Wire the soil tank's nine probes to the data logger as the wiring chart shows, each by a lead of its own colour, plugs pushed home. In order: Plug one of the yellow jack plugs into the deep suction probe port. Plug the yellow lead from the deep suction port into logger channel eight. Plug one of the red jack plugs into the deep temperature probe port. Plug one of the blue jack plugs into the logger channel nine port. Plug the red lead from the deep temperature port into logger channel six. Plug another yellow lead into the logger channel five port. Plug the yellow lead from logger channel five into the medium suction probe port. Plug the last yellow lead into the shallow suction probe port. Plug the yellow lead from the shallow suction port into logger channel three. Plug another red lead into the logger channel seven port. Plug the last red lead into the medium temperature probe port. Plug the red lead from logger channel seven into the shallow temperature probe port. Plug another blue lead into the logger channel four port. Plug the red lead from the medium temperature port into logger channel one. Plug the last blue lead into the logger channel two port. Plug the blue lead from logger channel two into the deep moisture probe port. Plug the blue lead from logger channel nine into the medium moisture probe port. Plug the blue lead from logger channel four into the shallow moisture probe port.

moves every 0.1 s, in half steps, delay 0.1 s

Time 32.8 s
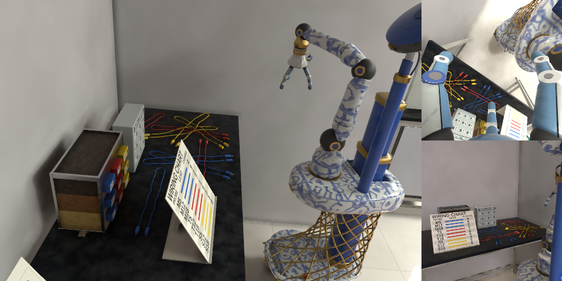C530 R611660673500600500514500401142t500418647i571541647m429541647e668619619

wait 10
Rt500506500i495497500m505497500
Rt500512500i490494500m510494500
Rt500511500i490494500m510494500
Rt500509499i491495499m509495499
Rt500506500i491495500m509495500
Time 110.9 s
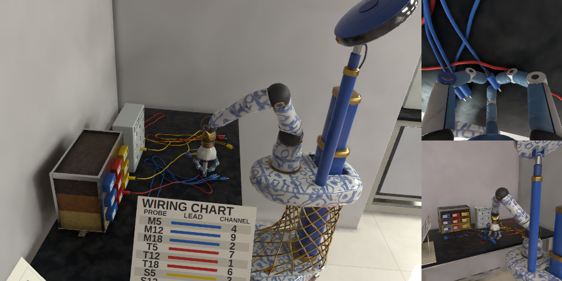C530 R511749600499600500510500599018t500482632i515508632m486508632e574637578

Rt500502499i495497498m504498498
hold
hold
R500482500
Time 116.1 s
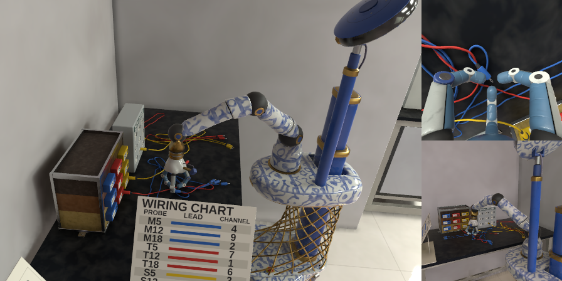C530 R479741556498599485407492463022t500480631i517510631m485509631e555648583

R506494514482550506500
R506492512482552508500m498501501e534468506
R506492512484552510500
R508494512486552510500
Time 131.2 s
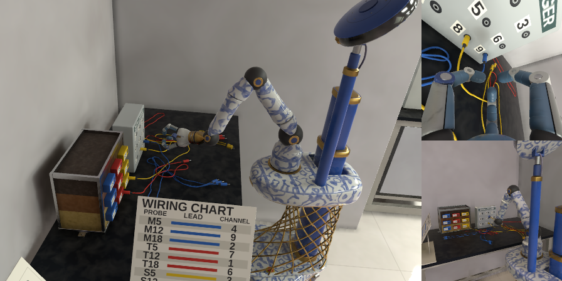C530 R463725633417530547530453583025t500479633i518510633m482511633e556635615

R550512468502564504500
R550512468504564504500
R548514468504562502500
R544512468500562500500
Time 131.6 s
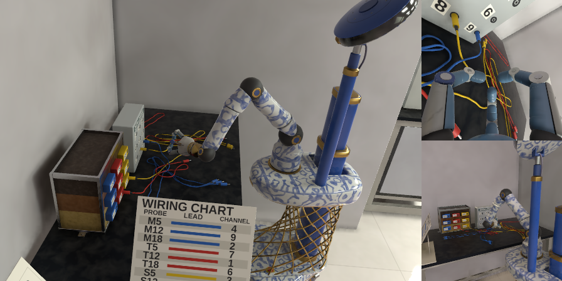C530 R476728627450527582567452557025t500479633i518510633m482511633e550644599

R540512470496562500500
R532512472492562498500
R522510474488560498500
R512510476480558498500
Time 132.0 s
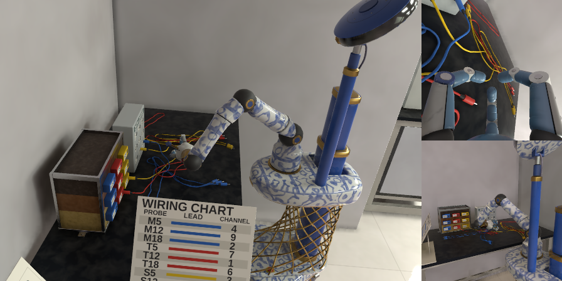C530 R484730621485531594583453529025t500479633i518510633m482511633e545652594

R504508478474554500500
R500508482472552502500
R498508482470552506500
R496508484470554510500
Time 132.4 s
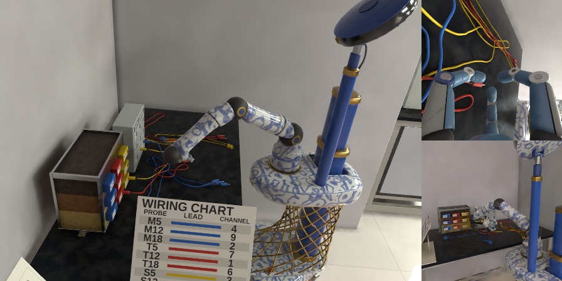C530 R486732616521548585590456503025t500479633i518510633m482511633e538662595

R496508484472552512500
R496508484472552514500
R498508484472552516500
R500508486474552520500
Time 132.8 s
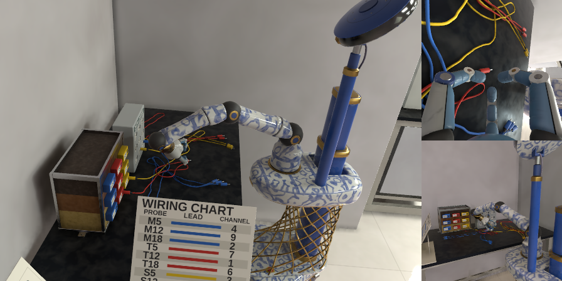C530 R485734611544566561590463476025t500479633i518510633m482511633e532669600

R500508484478550522500
R498508484480548522500
R498506486482544520500e502480548
R500506492488534516500e502480548
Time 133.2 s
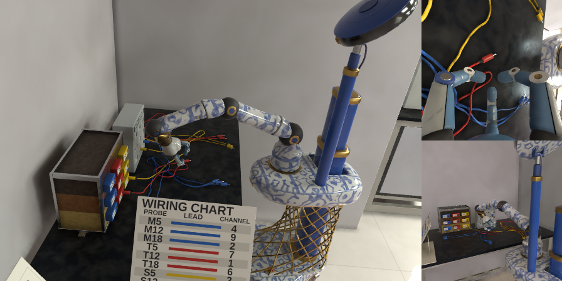C530 R485736607549582530580471447025t500479633i518510633m482511633e531667611

R500504494492524512500e504484540
hold
R500500498498504502500
hold
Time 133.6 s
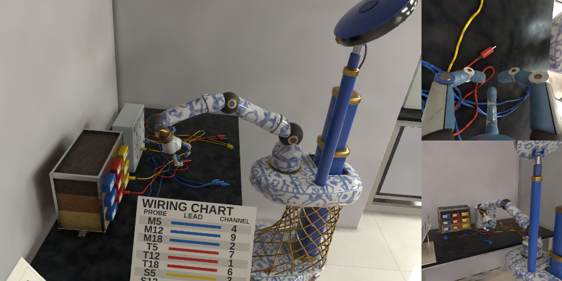C530 R485737605547585522575474439025t500479633i518510633m482511633e531665615

hold
R504506510498510500500t500499500i501501500m499500500e500500520
R508512518498522502500e498498538
R510514528500532502500t500499500e498502552
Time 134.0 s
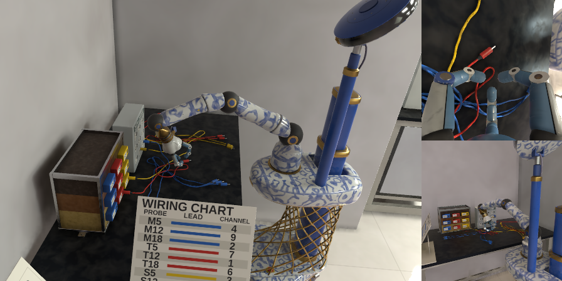C530 R486737606548585519572474436026t500479633i518510633m481511633e531665617

R512516530500540500500e498506562
R512520534498542500500e502506570
R512520534498540502500e504504570
R512522528498536502500e506506564
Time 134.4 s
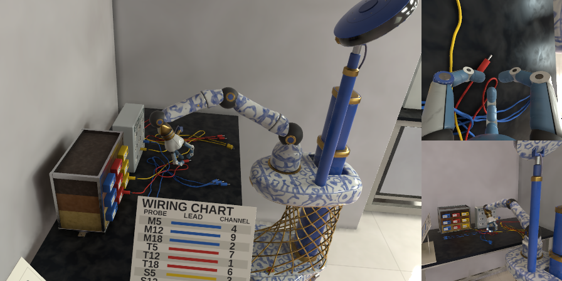C530 R489742613551586503548474416028t500478633i519511633m481511633e532666633

R510524522498530500500e506510552
R506528514500516500500e500512530
R502528506500502500500
R500518502500486500500
